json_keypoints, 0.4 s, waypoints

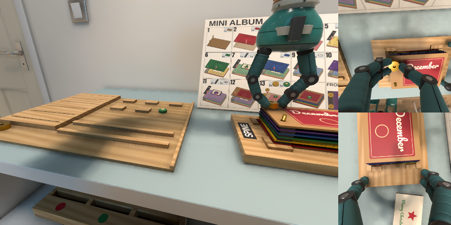R 553 -149 896, -7 37 -93, 96 26 3, 114, tips 0 -66 145, 12 65 147, -12 65 146. L 536 16 936, 2 -2 -100, 18 -98 3, 14, tips 0 17 145, 12 -13 146, -12 -14 146. Base. Head 30 21. Camera 185 46 1019, 81 47 -36, 50 -87 0
{"right": {"points": [561.5, -193.9, 1006.9, 488.4, -166.6, 893.7, 617.7, -131.7, 898.0], "thumb": [0.0, -66.4, 145.5], "index": [11.5, 64.7, 146.8], "middle": [-11.5, 64.7, 146.4]}, "left": {"points": [533.8, 18.8, 1056.4, 538.7, -0.5, 936.8, 532.9, 32.5, 936.0], "thumb": [0.0, 17.1, 145.2], "index": [11.5, -13.3, 146.1], "middle": [-11.5, -13.9, 146.2]}, "base": [0.0, 0.0, 0.000], "head": [0.523, 0.365]}

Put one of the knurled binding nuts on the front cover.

{"right": {"points": [560.4, -194.2, 1003.7, 489.8, -166.5, 889.9, 616.3, -132.4, 895.2], "thumb": [0.0, -63.8, 146.1], "index": [11.5, 65.0, 146.7], "middle": [-11.5, 64.6, 146.6]}, "left": {"points": [527.3, 18.0, 1079.2, 528.9, 5.6, 959.4, 528.1, 26.2, 959.1], "thumb": [0.0, 11.7, 143.3], "index": [11.5, -10.2, 145.2], "middle": [-11.5, -10.4, 145.0]}, "base": [0.0, 0.2, 0.000], "head": [0.524, 0.364]}
